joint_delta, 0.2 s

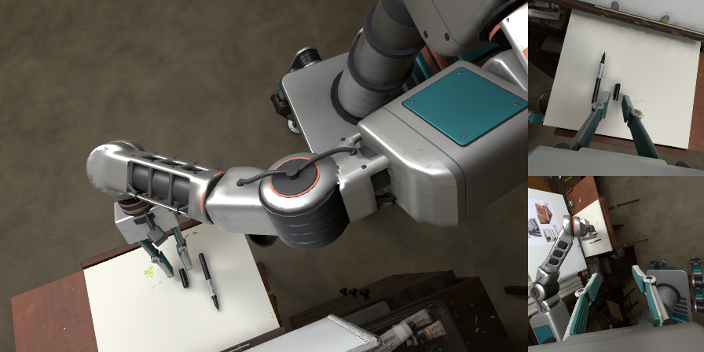R joints 68 50 -48 121 -107 92 45, 468 -118 1167, 10 66 -74, -5 -74 -67, 70. L joints 88 10 -123 58 -132 107 107, 647 303 883, -1 60 -80, 100 1 0, 27. Torso joints 362. Camera 490 405 1788, -8 -22 -97, -93 36 -1

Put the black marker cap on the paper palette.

L546483500519514545483540
